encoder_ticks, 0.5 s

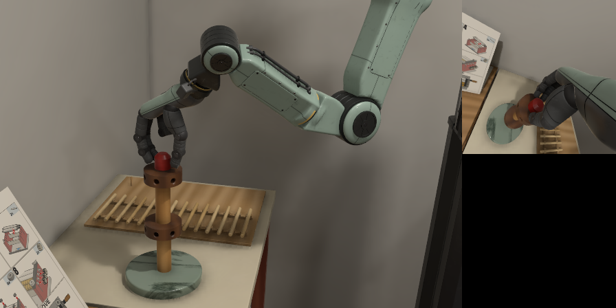R joints -33 11 112 -29 -99 43, 552 201 292, -1 0 -100, 93 -36 -1, 40, tips 19 26 149, 31 84 150, 8 85 150, -14 51 71. Torso joints 843. Camera 246 1213 712, 15 -92 -36, -98 -17 3
1675,2174,3327,1714,920,2532,40,19,26,149,31,84,150,8,85,150,-14,51,71,843

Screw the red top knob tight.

1817,2133,3381,2062,1046,2031,40,20,26,149,31,85,150,8,86,150,-13,48,79,843
